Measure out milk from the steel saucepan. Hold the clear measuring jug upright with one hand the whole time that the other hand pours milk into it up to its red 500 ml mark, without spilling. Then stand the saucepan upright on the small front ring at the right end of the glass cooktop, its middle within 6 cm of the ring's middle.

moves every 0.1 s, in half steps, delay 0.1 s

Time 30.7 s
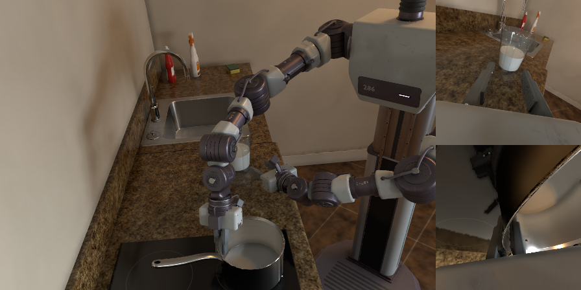C533 R486703412495593463591489461007e519616490 L519688497451517585587500550052e612648418

R507494503500500498500
R507494503500500498530
R507498503498500502500
hold
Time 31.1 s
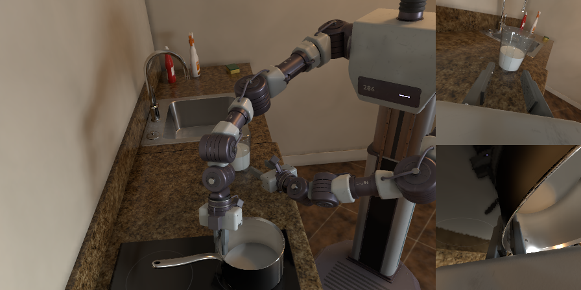C533 R486702412495593463591489461010e519616490 L519687497451518585587500550052e612648418

R505502505500500502500
hold
hold
hold
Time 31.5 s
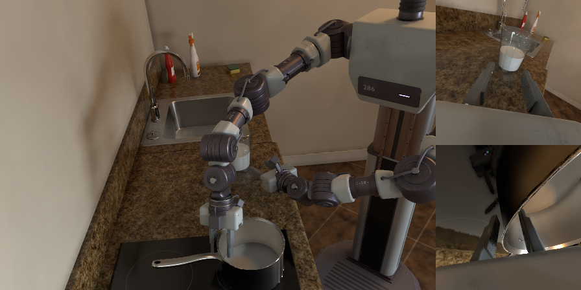C533 R486703412494592462591490461038e518617491 L519688497451518585587500550052e612648418

R506492503
R507486505500500502500
R507470507
R506450509
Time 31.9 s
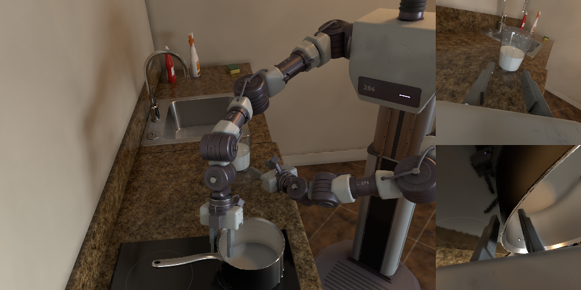C533 R487701413493592462591491461038e517616493 L519687497451517585587500550052e612648418

R504430509
R506422509
R515420517
R525424529
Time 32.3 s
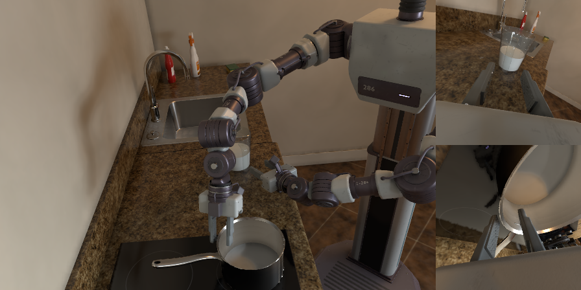C533 R487688414493592462592491461038e513609498 L519687497451517585587500550052e612648418

R533434539
R537446544
R532458537
R526472525502500500500e492484521
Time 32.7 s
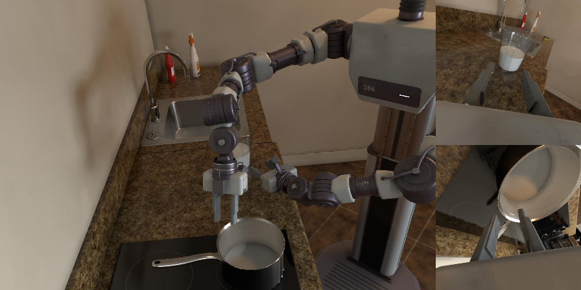C533 R492677420493592462591491461038e509606506 L519687497451518585587500550052e612648418

R516484511
hold
R504498501
hold
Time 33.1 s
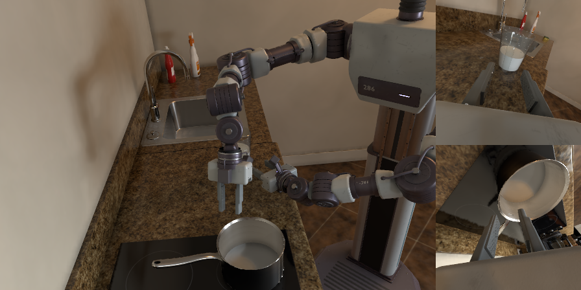C533 R495673424492592463591492460038e507603509 L519687497451517585587500550052e612648418

R504498503
hold
hold
hold
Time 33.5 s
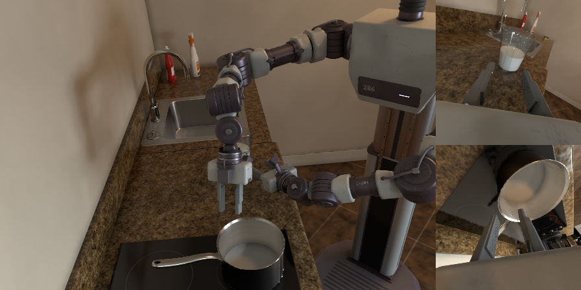C533 R495674424492593463591492460038e507603509 L519687497451518585587500550052e612648418

hold
hold
hold
hold
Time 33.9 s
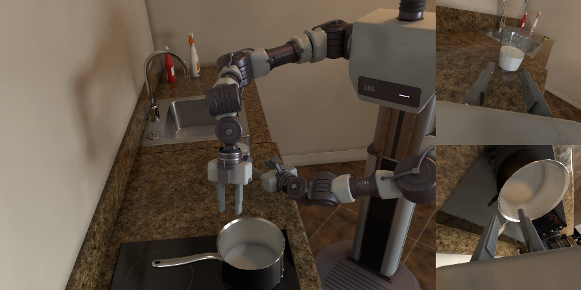C533 R495674424493593463591492460038e507603509 L519687497451517585587500550052e612648418

hold
hold
hold
hold
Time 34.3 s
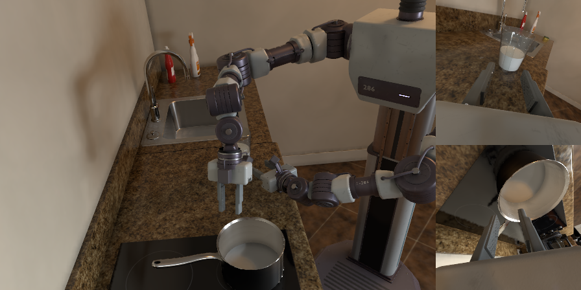C533 R495674424493593463591492460038e507603509 L519687497451518585587500550052e612648418

hold
hold
hold
hold
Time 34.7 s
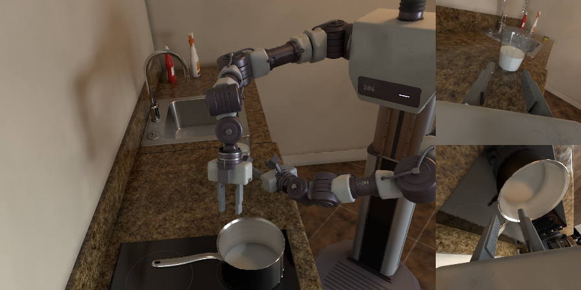C533 R495674424493593463591492460038e507603509 L519687497451518585587500550052e612648418

done
